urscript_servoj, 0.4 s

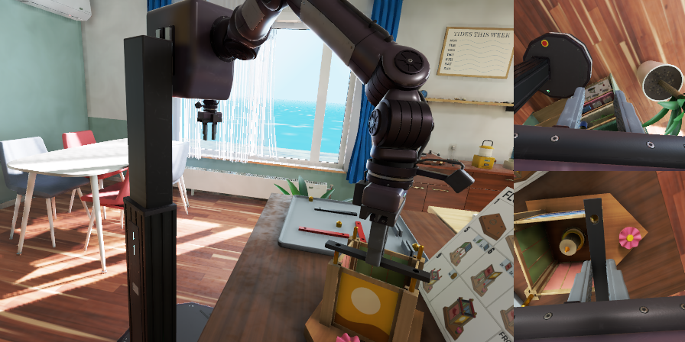R joints 65 125 -126 67 -38 33 -58, -83 -736 189, 0 0 -100, -98 -20 0, 17. L joints 84 69 -105 135 -77 -16 66, 298 235 217, 0 0 -100, 100 1 0, 36. Torso joints 941. Base. Camera -528 -886 422, 70 67 -25, 70 -71 7
servoj([1.1315, 2.1753, -2.2004, 1.1687, -0.6715, 0.5684, -1.0134]) # right
rq_move(216) # right
servoj([1.4726, 1.1970, -1.8265, 2.3644, -1.3444, -0.2748, 1.1482]) # left
rq_move(171) # left
set_torso([0.941])
set_base([0.000, 0.000, 0.0000])

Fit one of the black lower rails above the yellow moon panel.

servoj([1.1596, 2.1611, -2.2350, 1.1561, -0.6560, 0.5617, -1.0067]) # right
rq_move(236) # right
set_base([0.000, 0.000, 0.0002])
